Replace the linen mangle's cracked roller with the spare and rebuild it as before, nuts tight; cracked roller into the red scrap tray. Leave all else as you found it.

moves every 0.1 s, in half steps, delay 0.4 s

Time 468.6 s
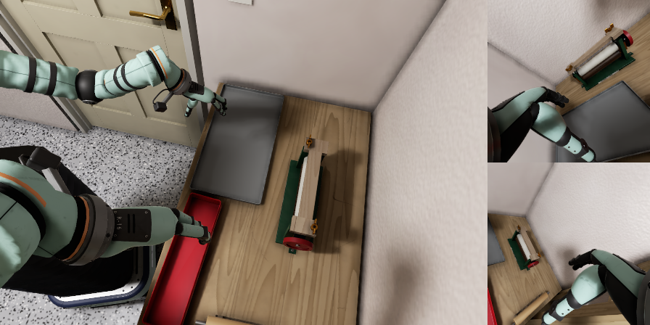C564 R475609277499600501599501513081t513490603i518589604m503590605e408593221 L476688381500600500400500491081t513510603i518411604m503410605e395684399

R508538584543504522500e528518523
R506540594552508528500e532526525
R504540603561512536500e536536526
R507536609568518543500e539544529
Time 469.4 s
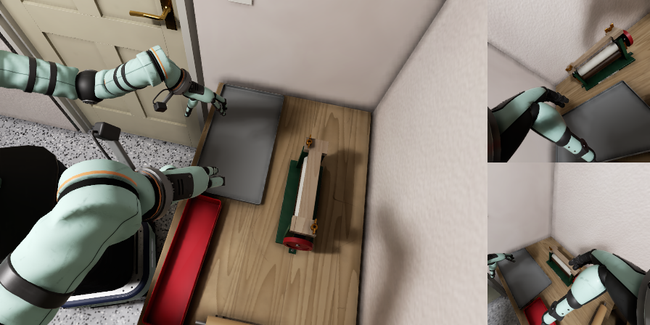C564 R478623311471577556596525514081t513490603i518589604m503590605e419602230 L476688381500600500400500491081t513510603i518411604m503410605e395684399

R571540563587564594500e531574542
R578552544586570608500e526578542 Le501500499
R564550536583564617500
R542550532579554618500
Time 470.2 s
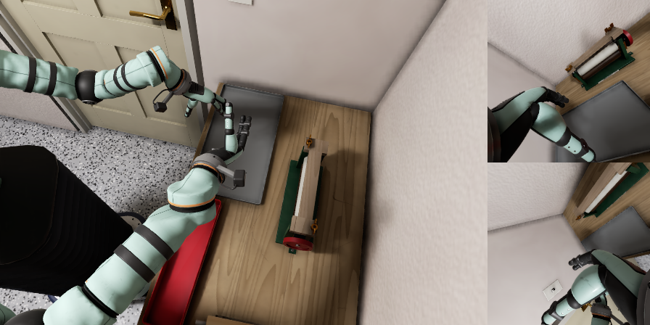C564 R501636344526457587526589536081t513490603i518589604m503590605e431627245 L476688381500600500400500491081t513510603i518411604m503410605e394684399

R485586514578550619500e498542530
R471590513573552615500e496540531
R459592514569552611500e495540530
R450588514567554605500e495536527
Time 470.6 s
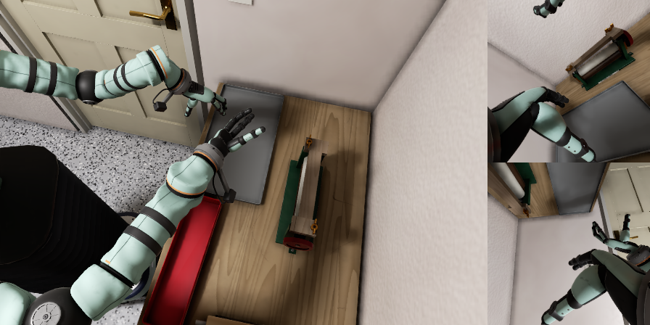C564 R508653348592483535475542587081t513490603i518589604m503590605e432640254 L476688381500600500400500491081t513510603i518411604m503410605e395684399

R456572500558562596500e494536522
R482540470545570579500e493532513
R504512441531572559500e493524504
R510502427523568547500e493522498
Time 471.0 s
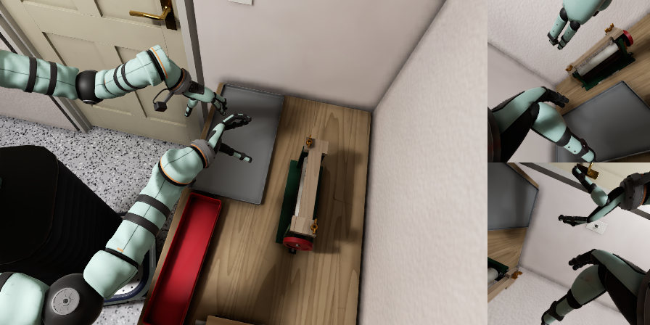C564 R503674351587548509500481598081t513490603i518589604m503590605e431647259 L476688381500600500400500491081t513510603i518411604m503410605e395684399

R506500425517562541500e494518497
R499500429512554536500e494516497
R496498438509548530500e494516497
R494500445508540526500e496512498
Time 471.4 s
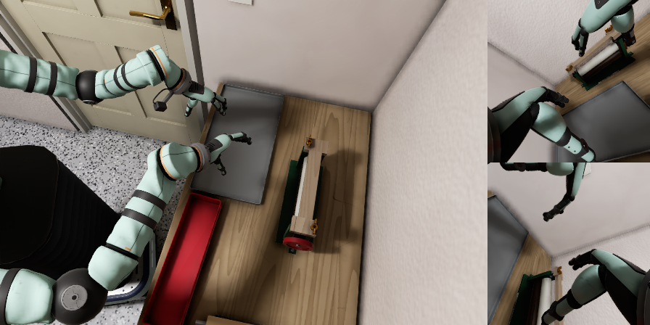C564 R497686343541591499569469565081t513490603i518589604m503590605e429655261 L476688381500600500400500491081t513510603i518411604m503410605e395684399

R493500452507532521500e497510497
R493498460502526517500e497508500
R494498470501520513500e498506504
R495496480503514509500
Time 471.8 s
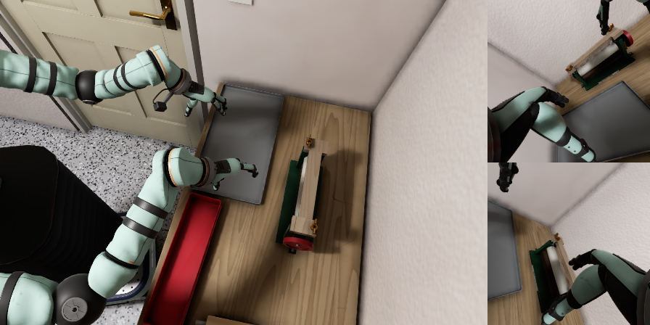C564 R496688328514599498595487529081t513490603i518589604m503590605e428659259 L476688381500600500400500491081t513510603i518411604m503410605e395684399

R495498489501508504500
hold
hold
hold
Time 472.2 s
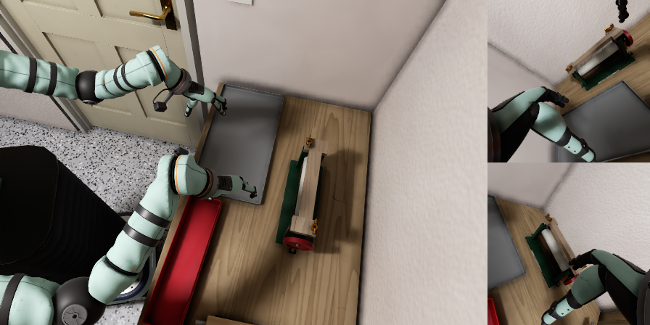C564 R495688321502600500599498513081t513490603i518589604m503590605e428661259 L476688381500600500400500491081t513510603i518411604m503410605e395684399

hold
R497496500
R496494498
R496492498
R496494498
hold
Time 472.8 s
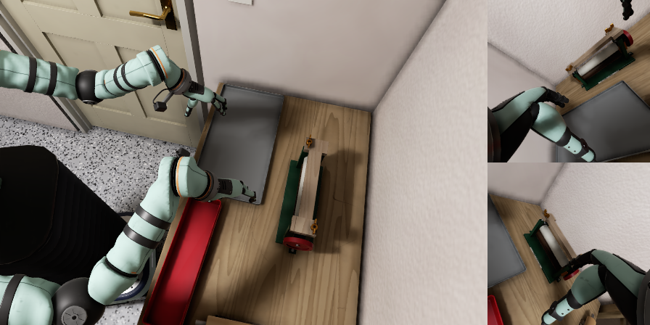C564 R495688319500600500600500509081t513490603i518589604m503590605e427661258 L476688381500600500400500491081t513510603i518411604m503410605e395684399

hold
hold
Li499500500m500504500
Li498500500m500524497
Li496500500m501545480
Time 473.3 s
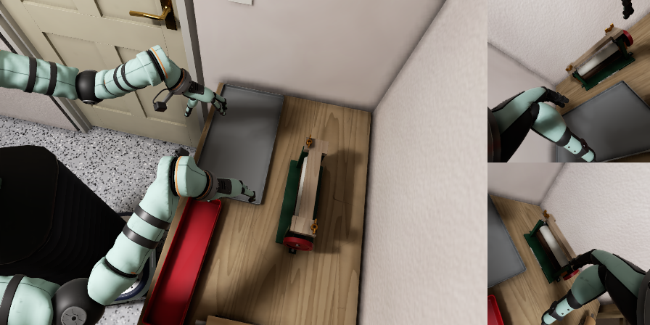C564 R494688319500600500600500509081t513490603i518589604m503590605e428661258 L476688381500600500400500491081t513510603i518411604m503410605e395684399

Li496500500m501544466
Lm501527463
Lm500508478
Lm501502490
Lm501501496
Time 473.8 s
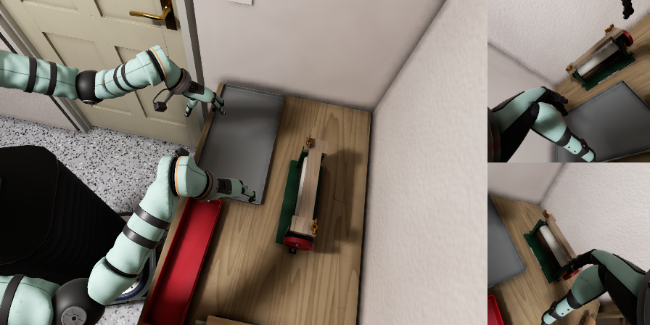C564 R494688319500600500600500509081t513490603i518589604m503590605e428661258 L476688381500600500400500491069t513510603i515411604m505447594e395684399

hold
Ri499500500m500496500
Ri498500500m500476497
Ri496500500m501455480
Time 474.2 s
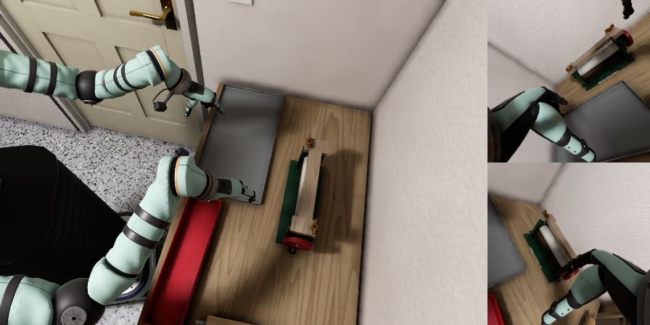C564 R494688319500600500600500509081t513490603i518589604m503590605e428661258 L476688381500600500400500491061t513511603i513412604m505463564e395684399

Ri496500500m501456466
Rm501473463
Rm500492478
Rm501498490
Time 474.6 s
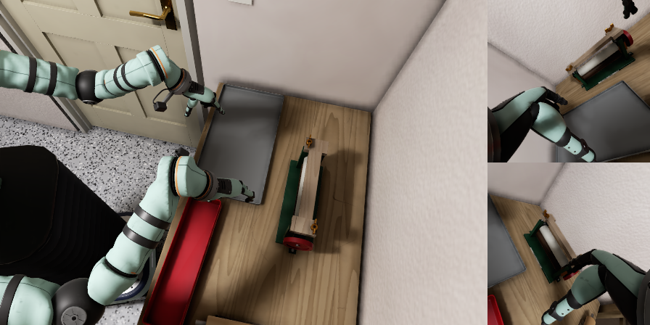C564 R494688319500600500600500509074t513490603i516589604m504563601e428661258 L476688381500600500400500491060t513511603i513412604m506464563e395684399

Rm500499496
hold
B504503497
B513508491
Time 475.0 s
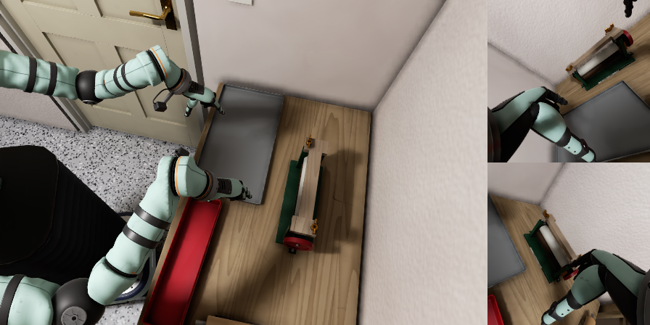C564 R494688319500600500600500509061t513489603i513588604m505538565e428661258 L476688381500600500400500491060t513511603i513412604m506464563e395684399

B523514484
B531520478
B539525473
B546529468
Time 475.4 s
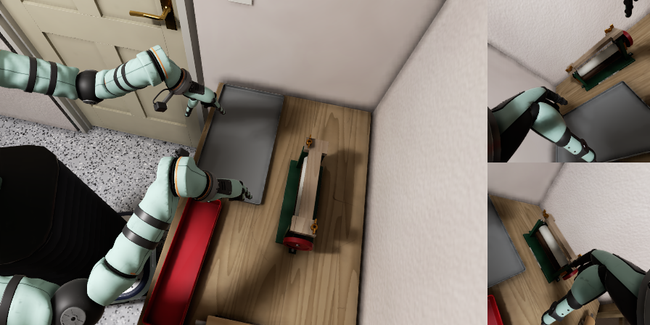C564 R495687318501600501600499508060t513489603i513588604m505537563e429661259 L478687380500600500400501492060t513511603i513412604m506464563e398684400

B550531465
B553532463
B555533462
B554533462
